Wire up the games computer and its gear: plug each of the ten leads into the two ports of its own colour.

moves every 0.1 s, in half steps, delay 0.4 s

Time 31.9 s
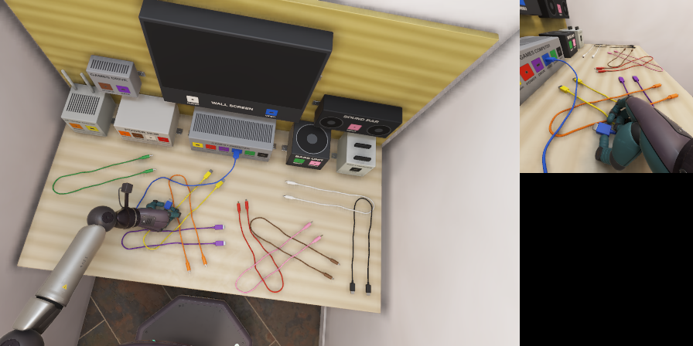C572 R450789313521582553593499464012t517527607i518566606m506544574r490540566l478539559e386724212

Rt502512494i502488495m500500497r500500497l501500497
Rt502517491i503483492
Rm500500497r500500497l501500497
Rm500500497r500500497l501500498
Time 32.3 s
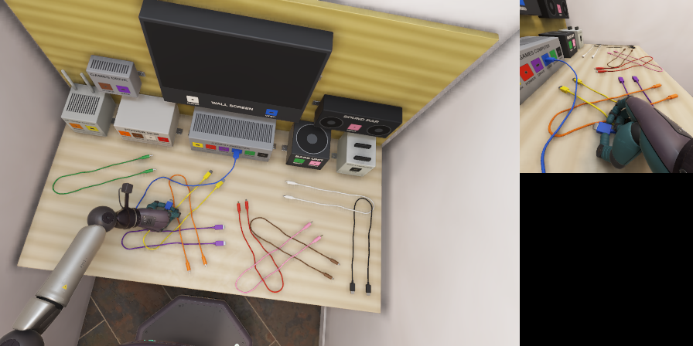C572 R450789312521582553593499464007t517531606i518564607m506544574r490540566l478539559e386724212

Rm500500497l501501498
Rm500500497r500500497l500500498
Rt502517490m500500497l500500498
Rm500500497r500501497l500500498
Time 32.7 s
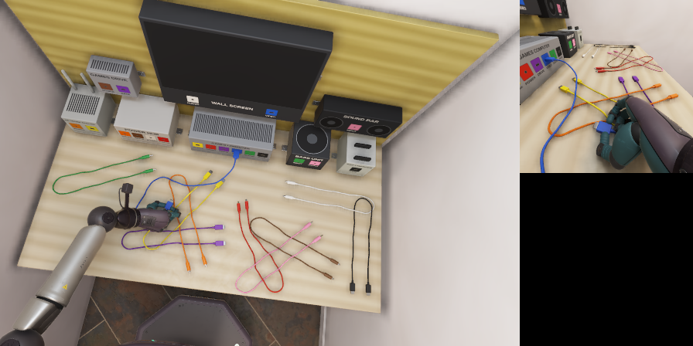C572 R450789312521582553593499464006t518532606i519563606m506544570r490540562l479539556e386724212

hold
Rm500500497l500501498
R500500502i503483492m500501498r500501498
R500488502
R500472500
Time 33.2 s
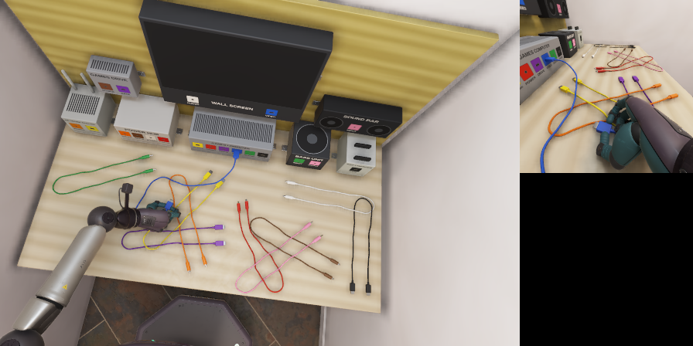C572 R450789312521582553593499464006t518532606i519563606m506544566r490540559l479540553e386724212

R500452500502498501500r499502499l500501500
R502428500
R501404498500496502500
R506386499500494500500
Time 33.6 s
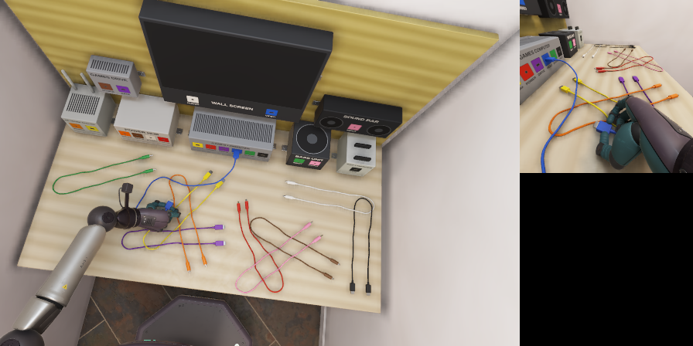C572 R450789313521582553593499464006t519532606i518563606m506545563r490541556l479541551e386724212

R513374501498492500500e501430485
R529376508498492500500e508430498
R551382517498492500500
R578398527500492500500
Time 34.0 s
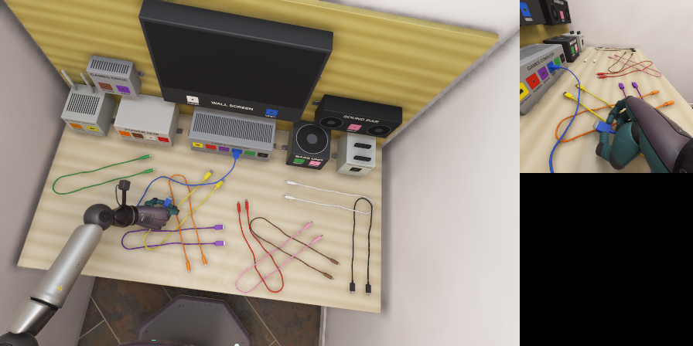C572 R450779313520582553594500465006t519532607i518563607m506545563r490543556l478542551e386718211

R603418535500492500500
R621438541500492500500
R630454547500492500500
R635462548500492500500
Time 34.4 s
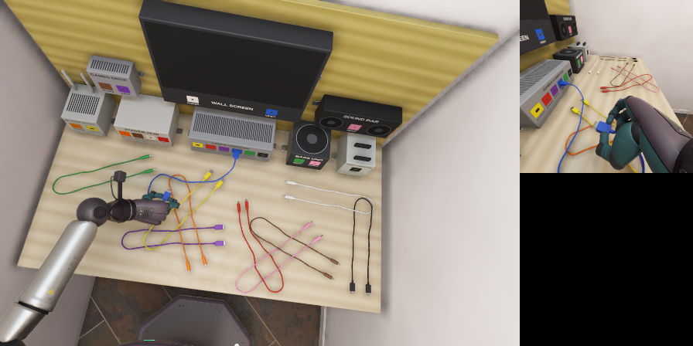C572 R453760314517583553595500469006t519532607i518563607m506545563r490543556l478542551e387706211

R635466548500492500500
R635466548500492500500
R637464548500492500500
R637466548500492500500
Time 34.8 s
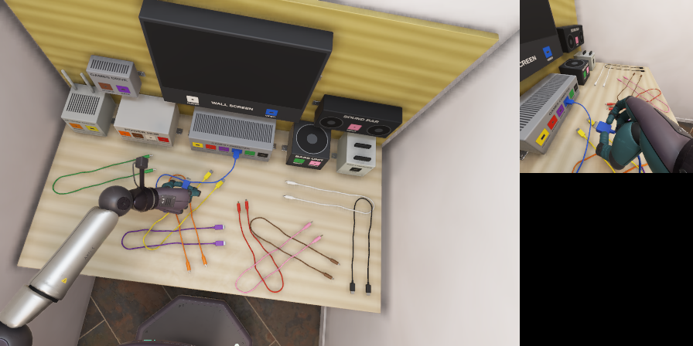C572 R470748321514583553596500474006t519532607i518563607m506545563r490543556l478542551e393696221

R637464548500492500500
R633466551500492500500e599472579
R628468556500492500500e602480575
R612472564
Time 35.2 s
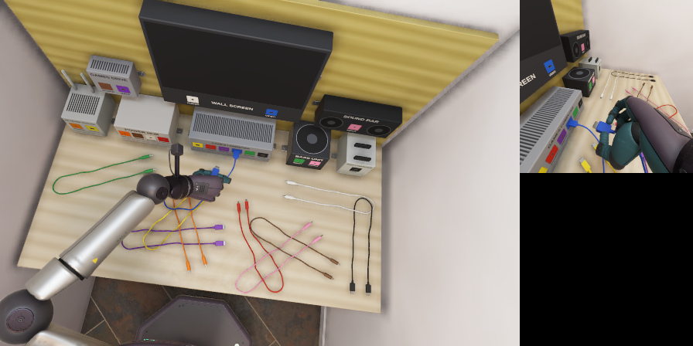C572 R491743329512584553598500478006t519532607i518563607m506545563r490543556l478542551e405687235

R592478569500494500500
R570484570500494500500
R552488572
R538492575500494500500
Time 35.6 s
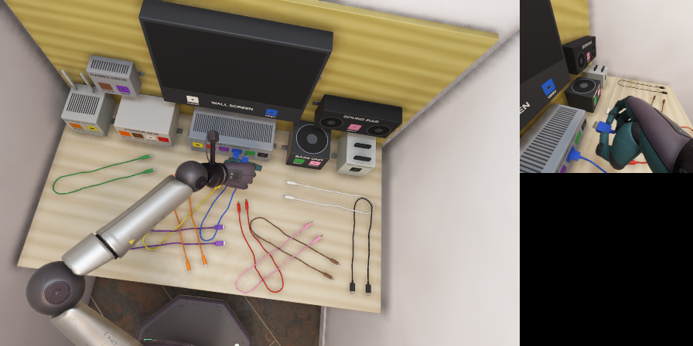C572 R512738337509584553598500482006t519532607i518563607m506545563r490543556l478542551e421681248

R527494578
R519496573
R512498561502496500500
R508498543
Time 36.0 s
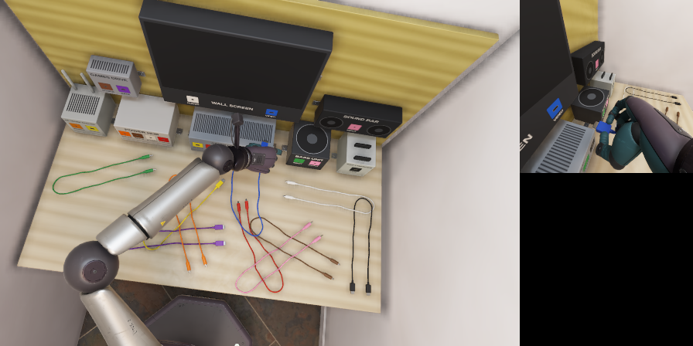C572 R525735349507584553599500485006t519532607i518563607m506545563r490543556l478542551e434682258

hold
hold
hold
hold
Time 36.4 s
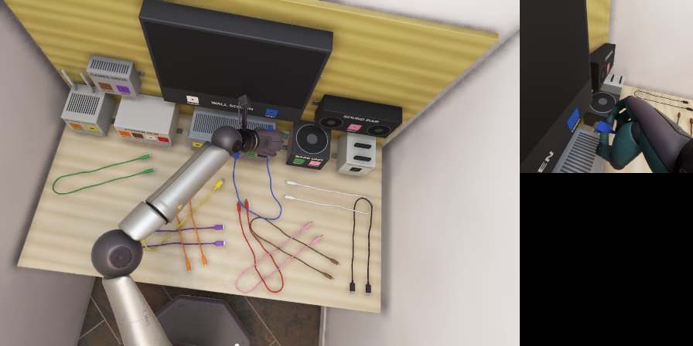C572 R529735361507584553599500487006t519532607i518563607m506545563r490543556l478542551e444687264

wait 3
R501498504500496498500
R503496512499494494500
R502496518498490492500
R503498522500490492500
R501498522501492494500
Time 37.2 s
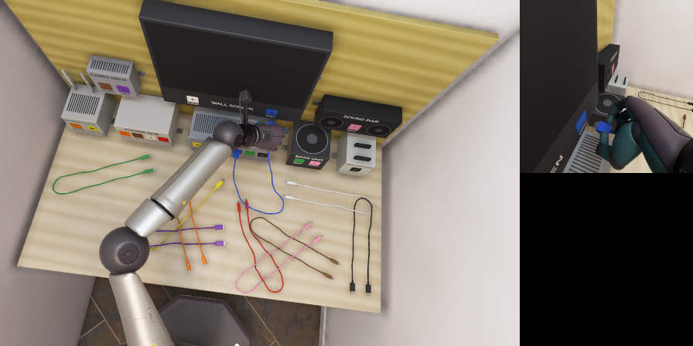C572 R529735364506584554599500488006t519532607i518563607m506545563r490543556l478542551e446689265

R503498522
hold
R503498505
hold
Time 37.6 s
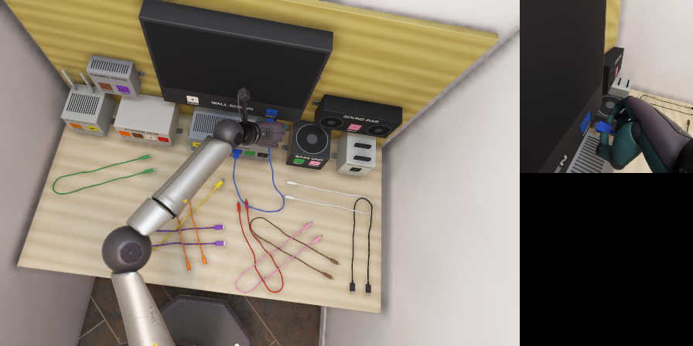C572 R529734367507584553600497493006t519532607i518563607m506545563r490543556l478542551e447690266

hold
hold
hold
hold
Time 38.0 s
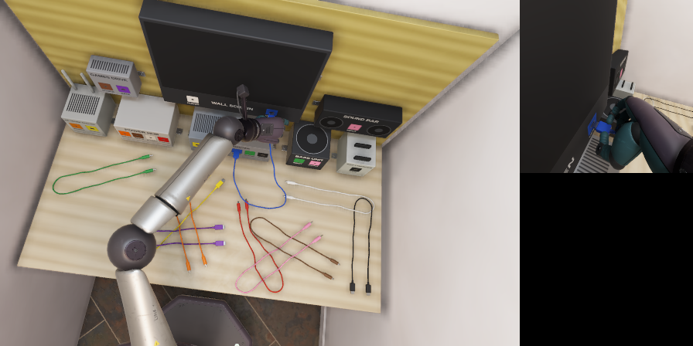C572 R530734370507584554600495495006t519532607i518563607m506545563r490543556l478542551e449691267

hold
hold
R501498504
R502498508
R502498510498500500500
R502498510
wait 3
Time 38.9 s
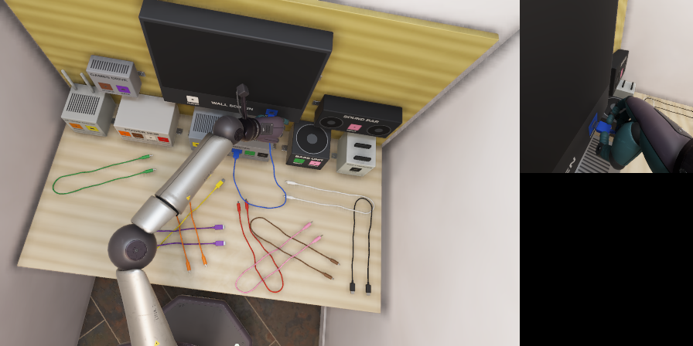C572 R529734371507584554600495495006t519532607i518563607m506545563r490543556l478542551e449692267

hold
R499498504502500500500
R499498506502502500500
R498498509502504500500
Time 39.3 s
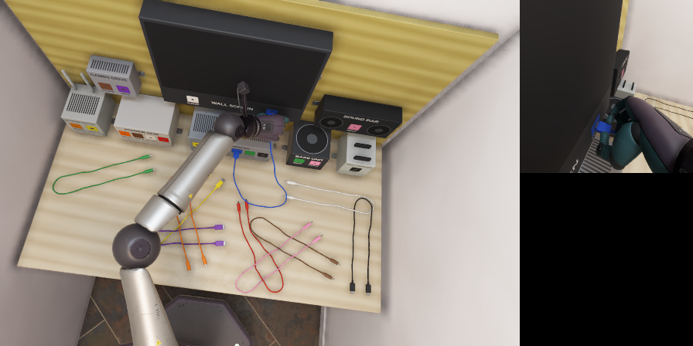C572 R530734372507585553600495494006t519532607i518563607m506545563r490543556l478542551e451692268

R498498509502504500500
R498498509502504500500
hold
R498498509502504500500
R498500511
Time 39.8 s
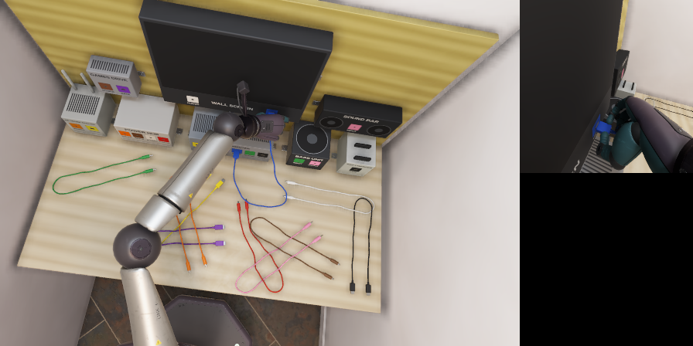C572 R530734372508584553600495493006t518532607i518563607m506545563r490543556l478542551e451693268

R498500511502504500500
R496500511
R496500511502502500500
hold
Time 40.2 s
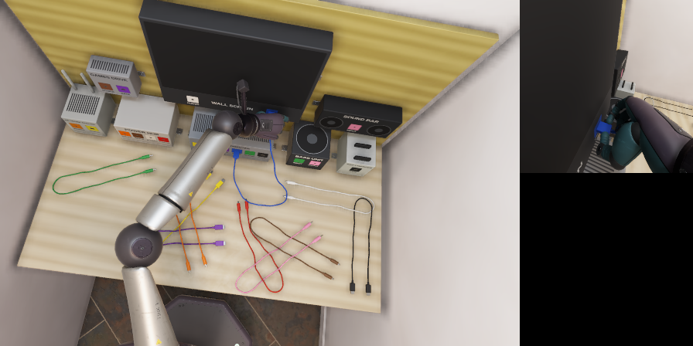C572 R530734373509584554599495491006t518532606i518563607m506545563r490543556l478542551e452694269

hold
hold
R499500506t503513494i503486493
R501500504t501505498i501495498
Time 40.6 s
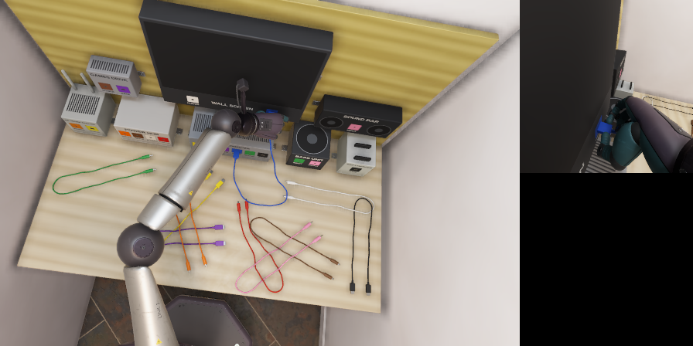C572 R530734373511583554599495489006t517532606i518563607m506545563r490543556l478542551e452696269

R500500502t500499500i500501500
Rt500496501i499503500
R500498500
Rt500497500
Ri500501500
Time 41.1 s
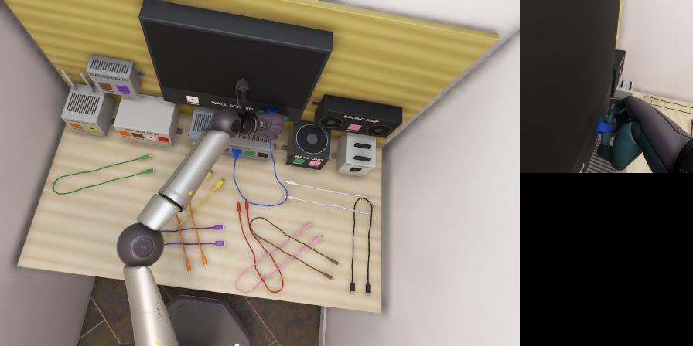C572 R530734373511583554599495488006t517532606i518563607m506545563r490543556l478542551e452696269

hold
R503498495m500500501r500500501
R503496493m500499505r500499502l500500503
R501486487m500500506r500498506l500499503
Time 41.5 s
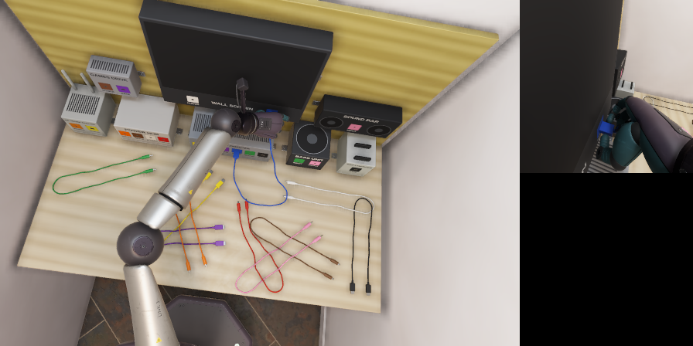C572 R529734374511583554599495489012t517528606i517566607m506545563r490543556l478542551e452696269

R497474478t501499501m500500506r500499504l501498506
R495466460m500500506r500498506l501499503
R492468442r500499505l500500503
R492470414m500499503r500499503l500500502e433450460
R489474392r500500502
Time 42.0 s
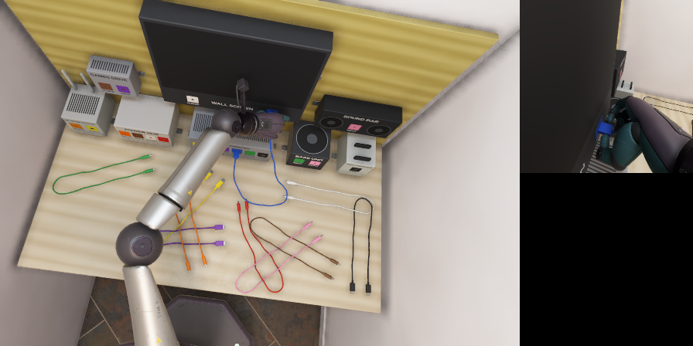C572 R530734373511583555599495489012t516528606i518566607m506544567r490542559l478541553e452695269

R487474376m500500501
R485476368l501500501
R487480365
R487484365l500499501
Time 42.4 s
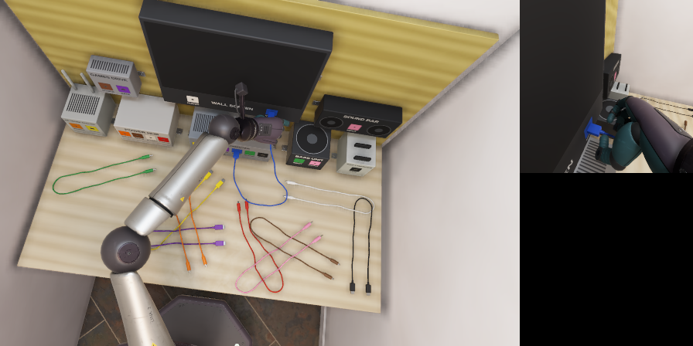C572 R528729366511583555599495489013t517527607i518566607m506544573r490540565l478540558e445688265

R488490369l500499501
R488494381
R490498404
R494500430
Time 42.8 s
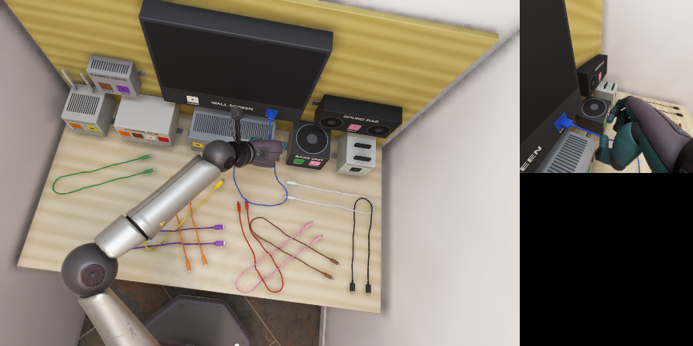C572 R526725346511583555599495489012t517527607i518567607m506544574r490540566l479540559e433677254

R496500458
hold
hold
hold
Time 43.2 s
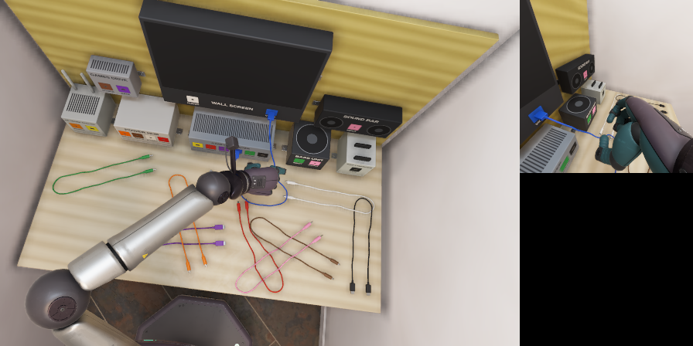C572 R524724327511583555599495489012t517527607i518567607m506544574r490540566l478539560e426667241

hold
B500503500
B500513500
R501498498 B500529500
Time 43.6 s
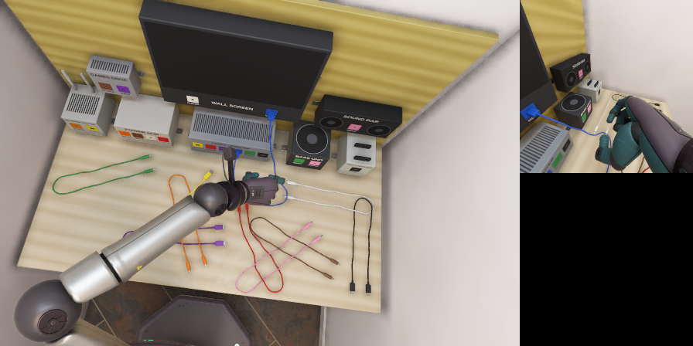C572 R523724322511583555599495489012t517527607i518567607m506544574r490540566l478539560e424665238

B501544500
B501555501
B501561501
B501563501
B501559500
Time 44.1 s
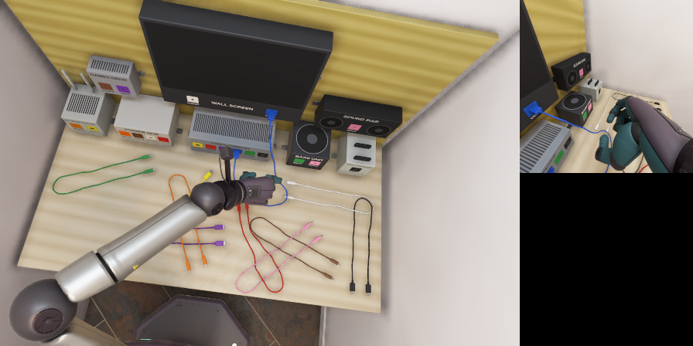C572 R519724322510583555599495489012t517527607i518567607m506544574r490540566l478539560e420665238

B501551500
B501539500
B501525501
B500510501
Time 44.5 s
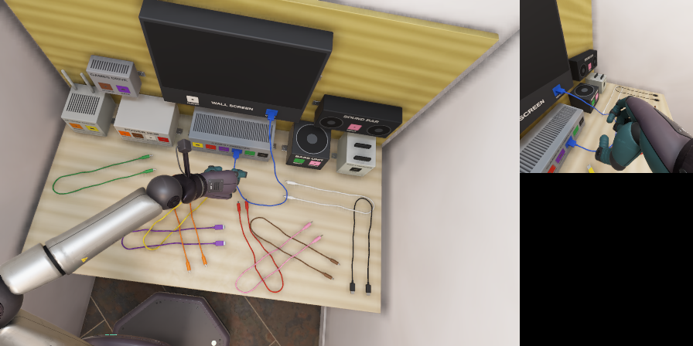C572 R494724326511583555599495489012t517527607i518567607m506544574r490540566l478539560e396665241

hold
hold
hold
hold
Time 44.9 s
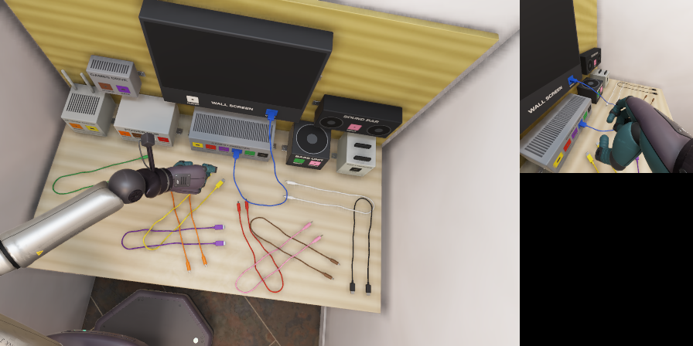C572 R477724328511583554599494489013t517527607i518567607m506544574r490540566l478539560e379665244

hold
hold
hold
R490508500498506500500
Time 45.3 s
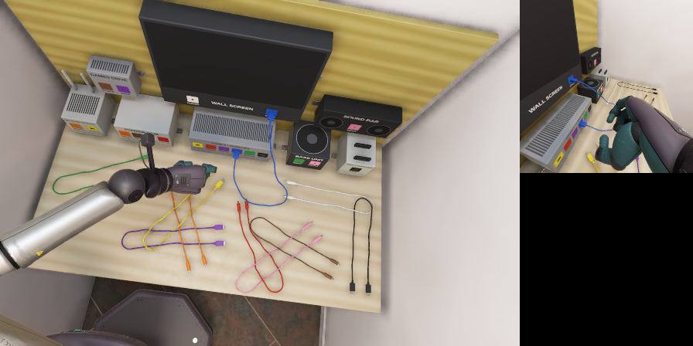C572 R477724328510583555599495489013t517527607i518567607m506544574r490540566l478539560e379665244

R476520503496512501500
R455536508494524501500
R439550512491532504500
R422562516489540505500
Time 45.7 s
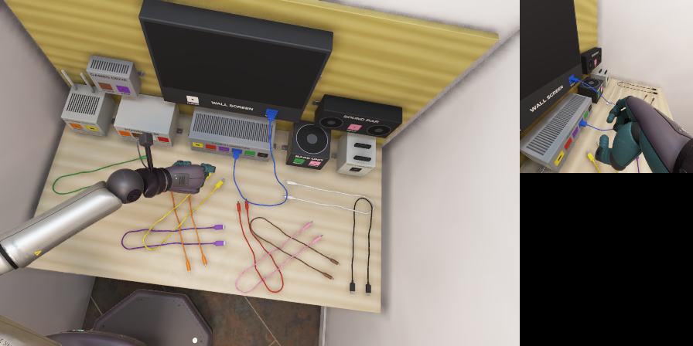C572 R477724328511583555599495489013t517527607i518567607m506544574r490540566l478539560e378665244

R414570518487546507500
R408574521487548507500
R408576521488550509500
R408578519488550509500
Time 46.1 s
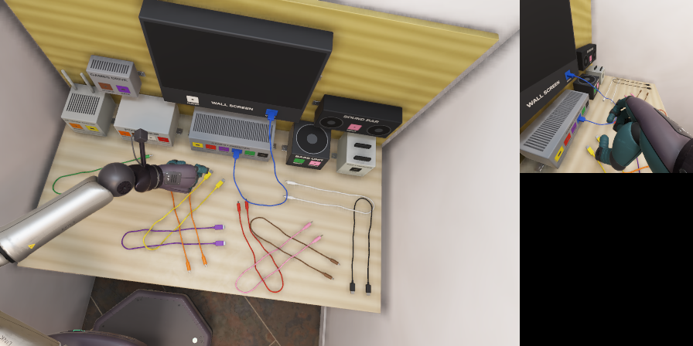C572 R471728329515585551598495479013t517527607i518567607m506544574r490540566l478539560e372674247

R408578519488550511500
R408578519488550511500
R408578521491550512500t500504500i500496501
R410578521491550514500t500505498i500496499m500500499r500500499l500500499
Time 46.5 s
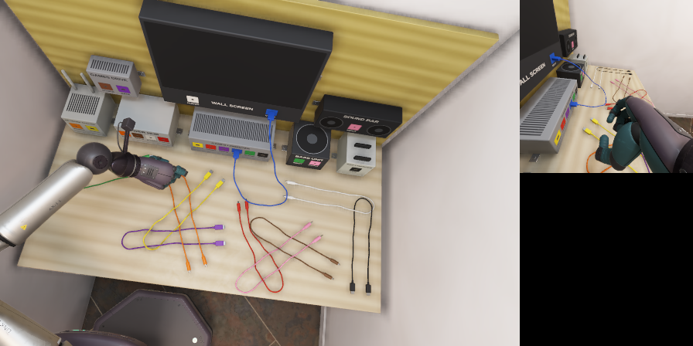C572 R457740332524589540589496455013t517527607i518567607m506544574r490540566l478539560e365692252

R410580521491550514500t500504500i500497500m499500500r500500501l501500500
R416580518493550516500t501505498i501495498m500500499r500500499l501500499
R422584518493548516500t500500501i500499501m500500501r500500501l501500500
R438584515495544515500t501502499i501496499m500500499r500500499l500500499
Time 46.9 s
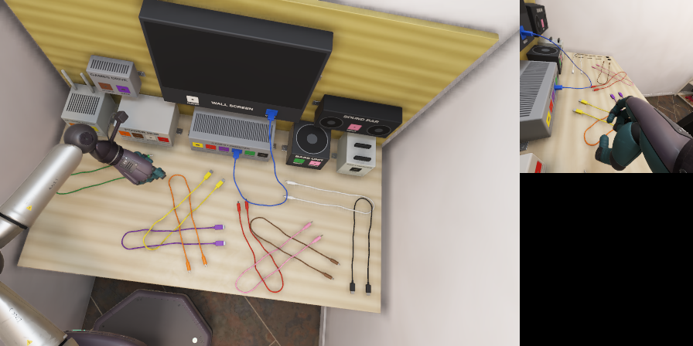C572 R442753335529592527574497432011t517528607i518566608m506544574r490540566l478539560e368703258

R455580510497540515500t500497501i500501501m500500501r500500501l500500501
R475568506499532513500t500499501
R488554503500524510500
R496532501499514506500
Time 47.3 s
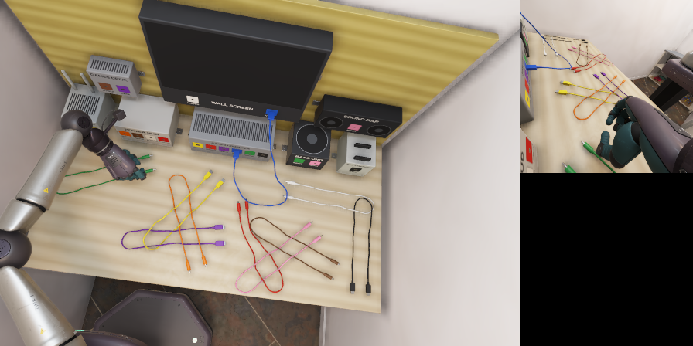C572 R428766338528595515552498415003t518533605i518561607m506543574r490540566l479539559e377710267

hold
hold
R501500498
hold
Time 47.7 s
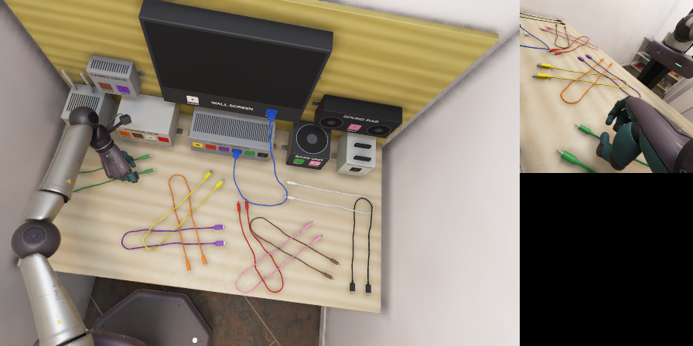C572 R422778339525597509535499406005t518532607i518562608m506543574r490540567l479539560e388717273

hold
hold
hold
hold
R515508503
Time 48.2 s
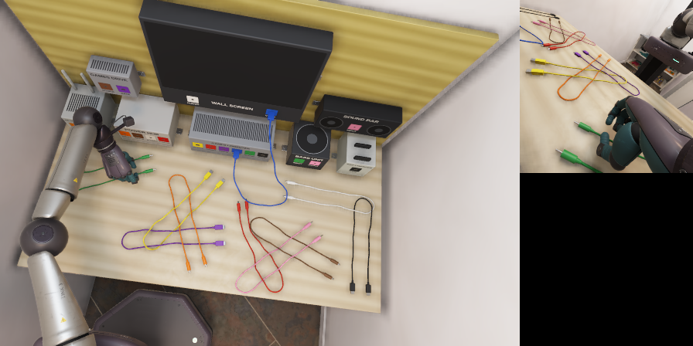C572 R422780339523597508532500405005t518532607i518562608m506543574r490540567l479539560e391718274

R526516506
R539528509500502502500
R542532511
R535530510
R526528506
R515526503
R508522500
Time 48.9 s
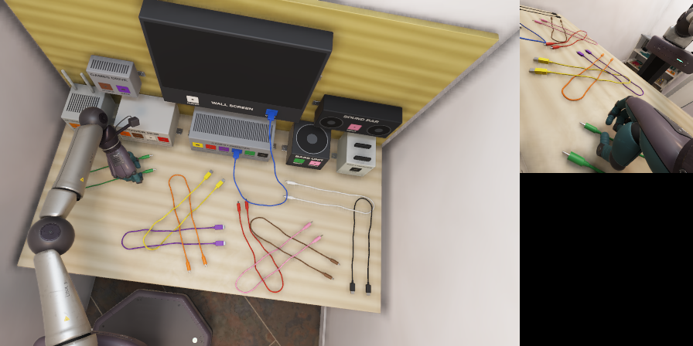C572 R425783341523597507532500405005t518532607i518562608m506543574r490540567l479539560e394720276

R504516499
R503508497
hold
Rt500505500i500495500
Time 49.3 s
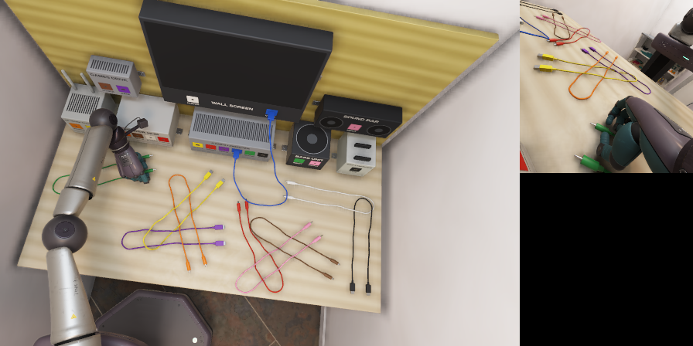C572 R429788342523597507531500405005t518532607i518562608m506543574r490540567l479539560e400723277

hold
R501502498i500495500
Rt500498500i500499500r500500499
Rt500504496i501493496m500500498r500500498l500500498
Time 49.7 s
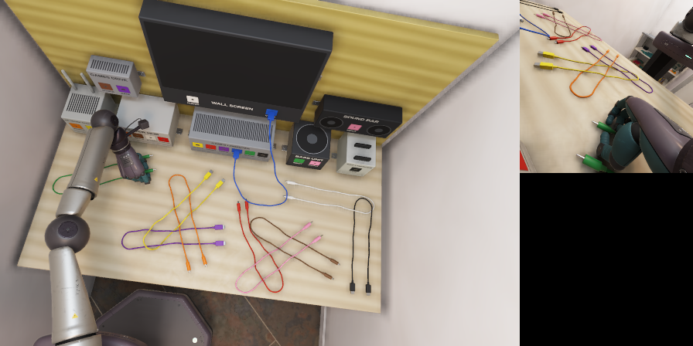C572 R429790342523597508531500405005t518532606i518562608m506543574r490540567l479539560e401725278

Rt501511493i503487492m500500497r500500497
R501500498t502517490i504484490m500500497r500500497l501500497
Ri503486491m500500497r500500497l501501497
Rt502516491i503485491m500500497r500500497
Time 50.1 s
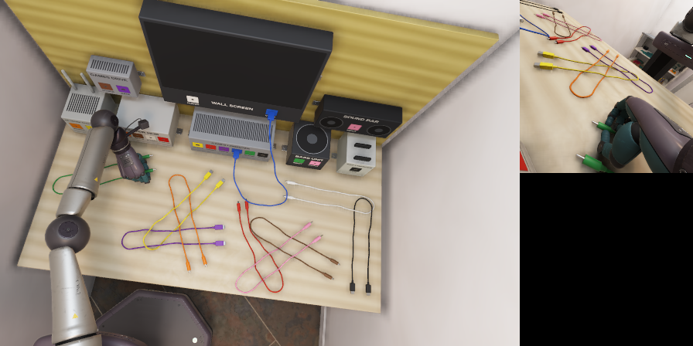C572 R429790342523597508531500405001t518535606i518558608m506543574r490540566l479539560e401725278

Rt502514493i503486493m500500497r500500497l501500498
Rt501510495i502490495m500500497r500500497l500500498
Rt500506497i501493497m500500497l500500498
Rm500500497r500501497l500500498
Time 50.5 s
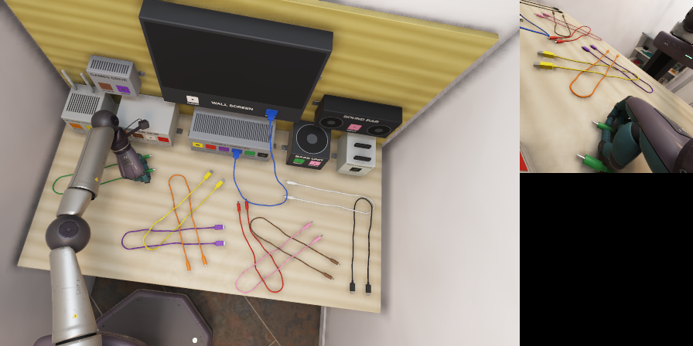C572 R429790342523597507531500405000t518537605i519556606m506543570r490540562l479539556e401725278

Rt501507497m500500497l500501498
Rt501508496r500501498l500501498
R501494498t502511494i502490494m500501498
R501482498t502513493i503488493r500501499l500501499
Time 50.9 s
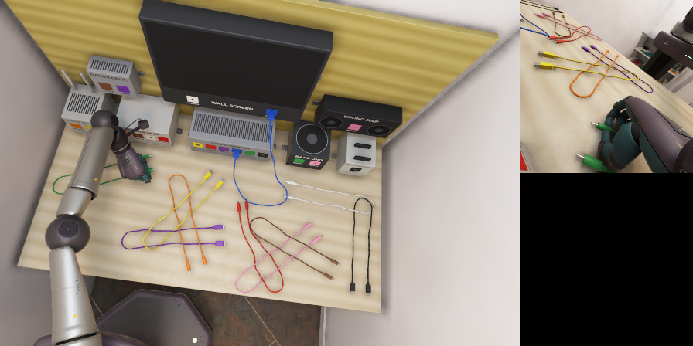C572 R429790342523597508531500405000t518536605i519556607m506543566r490540559l479540554e401725278

R501466498502498500500t502514493m500501499
R501450496502496500500i503487493r499501499
R503432495502490500500t501510496i502490495m500501499r499501499l500501499e458462485
R505410495504486499500t501507497i502492496e446454480
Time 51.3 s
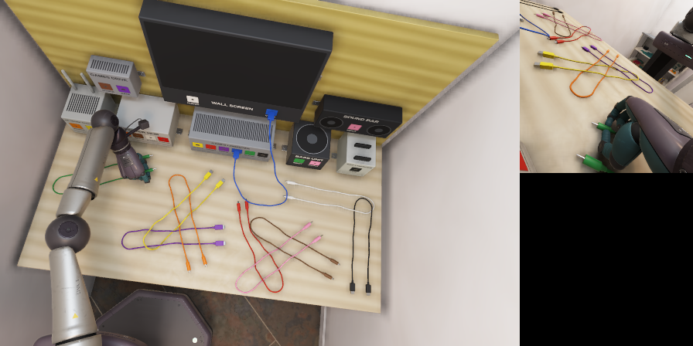C572 R429790342523597508531500405000t518536605i519556607m506544563r490541557l478541552e401725278

R516394490506478499500r500501499
R529384483508472500500t501508496
R555390473508466500500r500501500
R584406462510460500500t501509496
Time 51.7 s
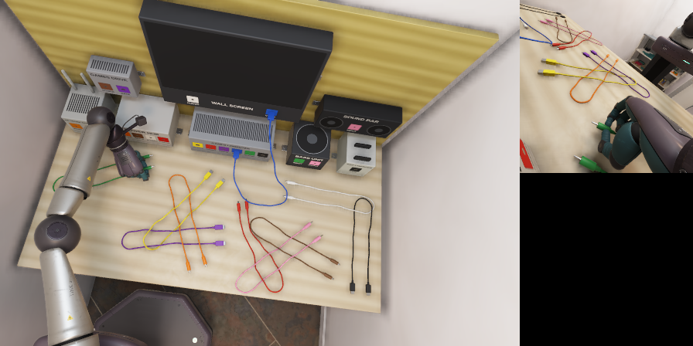C572 R429782342522597509534501406000t518536606i519556608m506545562r490542556l478542551e397720277

R610430452510456500500t502511494i501490493m500500501
R627452444512454499500t502513493i501488492e451444458
R637470444510452500500t502515492i502487492
R642482448510452500500t502516491i502485491
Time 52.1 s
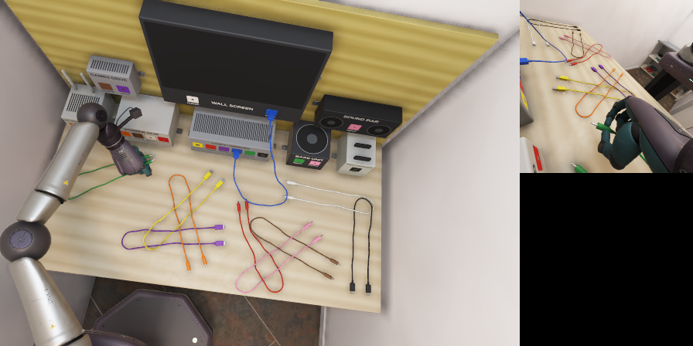C572 R434765340520597517548505413000t518536606i520556608m506545562r490543555l478542550e385709271

R644492458511454502500t502518489i502484489
R647500468511454504500
R649508478511456504500e569450521
R649514488511456504500t503517490e589454529
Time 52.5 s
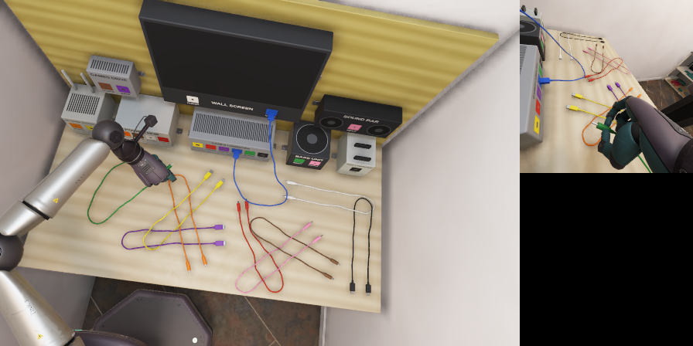C572 R454757333514595527569511428000t518537606i519556608m506545563r490543556l478542550e377699264

R648522499511458504500
R645530507509460504500
R639536517510462506500
R632540527510464506500
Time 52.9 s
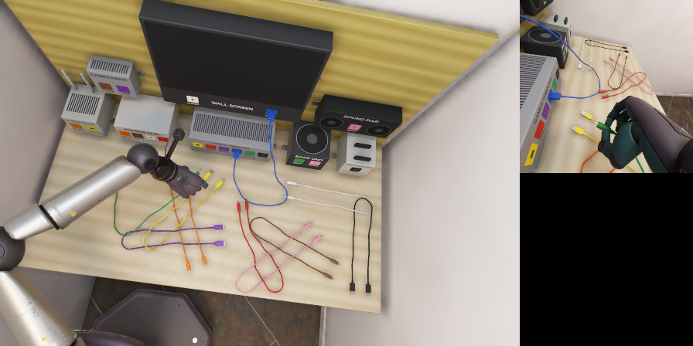C572 R476757328503594534584516448000t518537606i519556608m506545563r490543556l478542550e383690264

R615544535510468506500
R592544542507472504500
R569546548505478503500
R548548555505484503500
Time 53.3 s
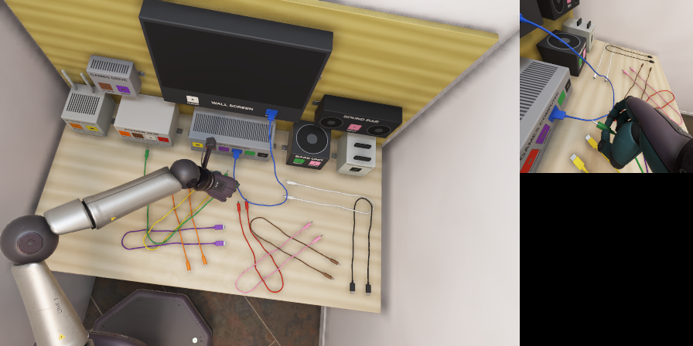C572 R498762330492592538593520469000t519537606i519556608m506545563r490543556l478542550e401683269

R531544552
R519538547502494501500
R508528533502496501500
Rt502513493i503487492m500500499
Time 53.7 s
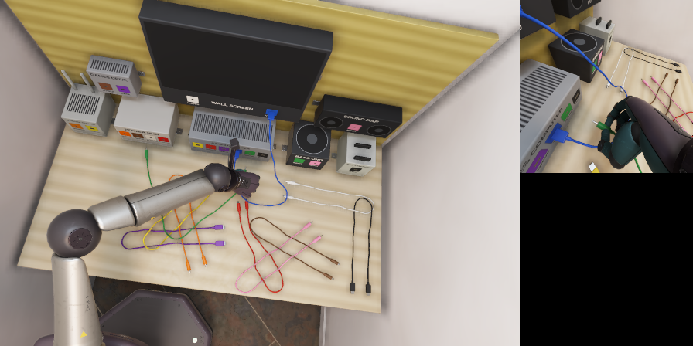C572 R512769336484591539596523484000t519537606i519556608m506545563r490543556l478542550e421684273

Rt501508496i502491495r500501499
Rt501507497i502492496
hold
Ri500492495
